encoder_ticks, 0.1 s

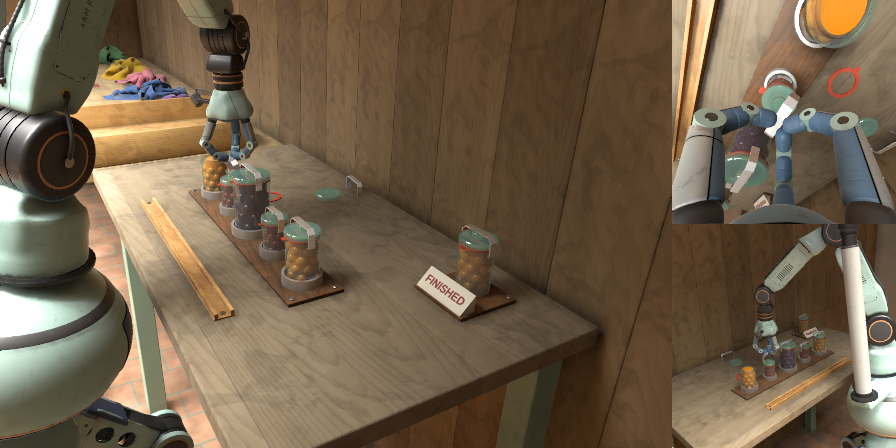R joints -35 12 116 -9 44 40, 328 236 125, 1 0 -100, 100 1 1, 7, tips 0 -17 133, 5 5 132, -9 5 131. Torso joints 216. Base. Camera -39 -840 491, 45 79 -42, 87 -49 2
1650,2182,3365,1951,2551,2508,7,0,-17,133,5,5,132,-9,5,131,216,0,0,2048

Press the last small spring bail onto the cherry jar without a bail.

1652,2183,3366,1952,2549,2502,0,0,-14,131,2,1,130,-7,3,129,216,0,0,2048
